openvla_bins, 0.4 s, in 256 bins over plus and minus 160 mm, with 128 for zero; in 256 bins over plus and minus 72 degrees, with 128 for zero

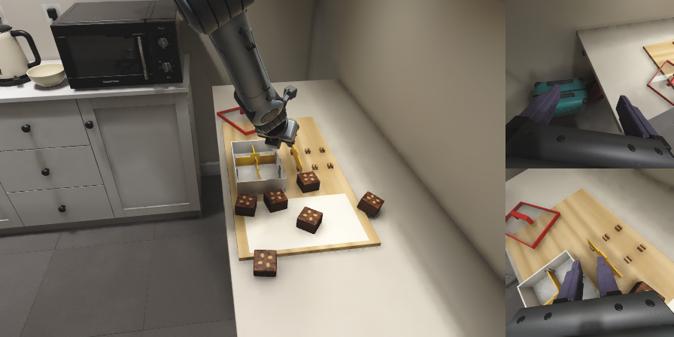R 85 -77 966, 26 20 94, 92 23 -30, 26. L -78 -600 1459, 68 70 20, -36 56 -74, 94. Base. Camera 626, 0 -80 -61

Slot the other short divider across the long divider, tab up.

147 133 129 128 106 110 70 128 128 128 128 128 128 255 128 128 128
